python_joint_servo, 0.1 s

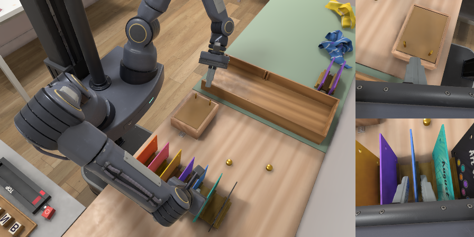R joints 18 43 6 88 13 53 73, 511 -190 82, -1 58 -82, 100 -5 -5, 22. L joints 16 20 -14 125 37 45 43, 355 215 110, 14 -63 -77, -98 -22 0, 0. Torso joints 495. Base. Camera 626 -473 849, -31 51 -80, 85 52 0
right.servo_j([0.310, 0.754, 0.106, 1.544, 0.227, 0.929, 1.266])
right.gripper.move(0.022)
left.servo_j([0.277, 0.344, -0.242, 2.174, 0.653, 0.785, 0.750])
left.gripper.move(0.000)
torso.move(0.495)
base.move(0.000, 0.000, 0.000)

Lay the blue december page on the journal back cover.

right.servo_j([0.305, 0.752, 0.104, 1.543, 0.219, 0.931, 1.265])
right.gripper.move(0.000)
